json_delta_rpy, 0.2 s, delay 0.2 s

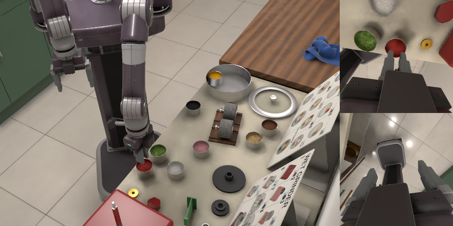R 327 -125 256, 0 0 -100, 0 -100 0, 94. L 541 56 87, 0 0 -100, 75 -66 0, 15. Camera 1374 61 1070, -72 8 -69, 17 98 -5

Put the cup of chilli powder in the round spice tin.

{"left": {"position": {"x": -1.2, "y": 2.2, "z": -18.8}}}
